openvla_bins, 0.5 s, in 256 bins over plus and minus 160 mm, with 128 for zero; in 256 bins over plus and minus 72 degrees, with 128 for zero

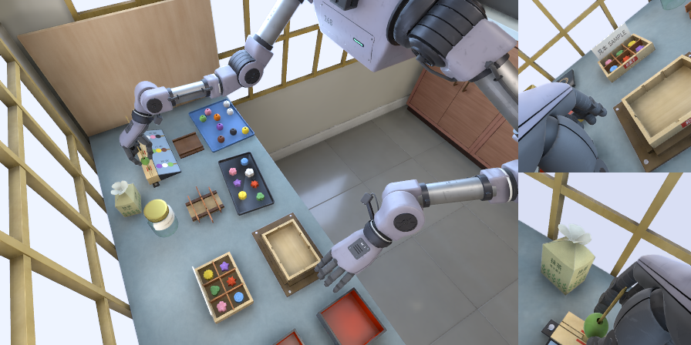R -397 -45 992, 14 72 68, -84 45 -31, 14, tips 14 25 124, 22 62 126, 5 44 63, -12 43 56, -28 40 51. L 207 232 751, 2 59 81, 88 -39 26, 96, tips 15 12 123, 26 -105 124, 5 -106 125, -16 -106 122, -40 -102 103. Base. Camera 1654, -2 -59 -81

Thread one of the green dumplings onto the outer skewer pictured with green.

128 128 129 128 127 127 44 126 117 130 129 139 131 128 128 128 128 128 128 128 128 128 128 128 128 128 128 128 255 128 128 128 128 128 128 128 128 128 128 128 128 128 128 128 128 128 128
